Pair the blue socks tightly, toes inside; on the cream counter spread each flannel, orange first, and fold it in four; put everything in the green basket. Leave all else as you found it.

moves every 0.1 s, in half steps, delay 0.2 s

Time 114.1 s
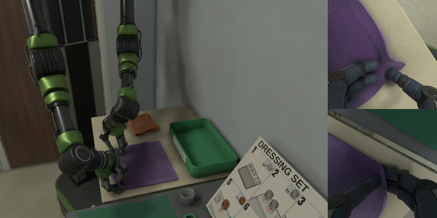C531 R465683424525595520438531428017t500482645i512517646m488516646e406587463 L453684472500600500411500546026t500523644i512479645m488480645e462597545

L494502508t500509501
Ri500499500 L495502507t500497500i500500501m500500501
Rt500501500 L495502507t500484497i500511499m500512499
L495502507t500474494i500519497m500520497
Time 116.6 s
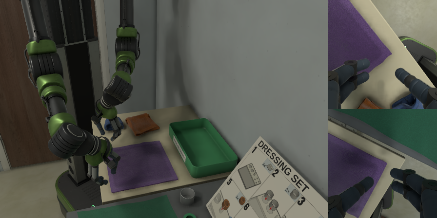C531 R458666417514598515434521428026t500478646i512521647m488521647e400594471 L448666475500600500411500546040t500529645i512472647m488472647e459601553

R607518580488554518500 L602526514500418500500
R614518585488558518500 L608526516498414499500
R613524582488558518500 L605528516498414499500
R602530574487554515500 L596526512498420499500
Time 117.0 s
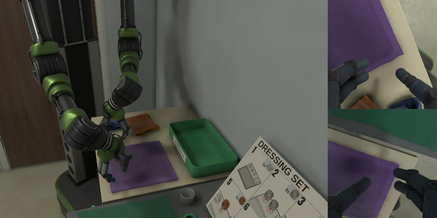C531 R471668425508599508418511443040t500471646i512527647m488528647e403599482 L460669476500600501401500514042t500530645i512471647m488471647e464604559

R570524550490538510500 L565518508500444500500
R535514526
hold
hold
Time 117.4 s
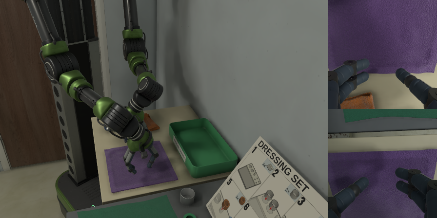C531 R486673437500600500405500469042t500470646i512529647m488529647e407600489 L475673478499600501404499471042t500530645i512471647m488471647e466605564

L497500501498500499500
hold
hold
R499530502500498500500 L497530505500498500500
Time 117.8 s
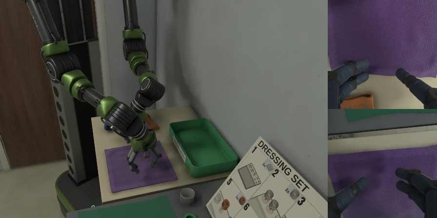C531 R487673437500600500405500470042t500470646i512529647m488529647e407600489 L475673477500600500405500470042t500530645i512471647m488471647e466606565

R500560500500496500500 L494558505500496500500
R498570499 L492570504
R498556499 L496558502
R500532500 L499534502
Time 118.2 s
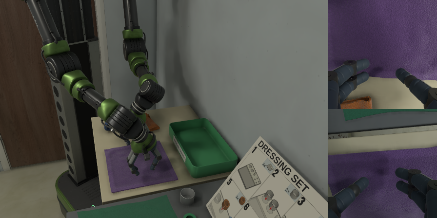C531 R487680437500600500405500468042t500470646i512529647m488529647e410599487 L474679478500600500405500469042t500530645i512471647m488471647e466605564

hold
hold
R498510503
hold
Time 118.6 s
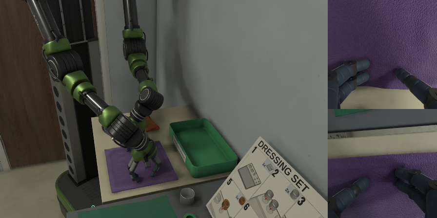C531 R487684436501600500405500468042t500470645i512529646m488529646e411597485 L474684478500600500405500468041t500530645i512471646m488471646e466605563

Rt500504500i500496500m500496500 Lt500497500i500504500m500504500
Lt500496500
Rt500504500 Li500505500
Rt500504500i500496500m500496500 Lt500496500m500504500
Rt500504500i500496500 Lt500496500i500504500m500504500
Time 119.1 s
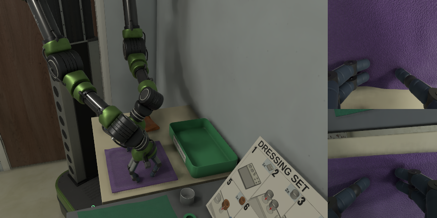C531 R487684436500600500405500468037t500472645i512527646m488527646e411597485 L474684478500600500405500468038t500528645i512473646m488473646e466605563

Rt500504500i500496500m500496500 Lt500496500i500504500
Rt500504501i500496501m500496501 Lt500496500i500504500m500504500
Rt500504501i500496501 Lt500496501i500504501
Rt500504501i500496501m500497501 Lt500496501i500504501m500504501
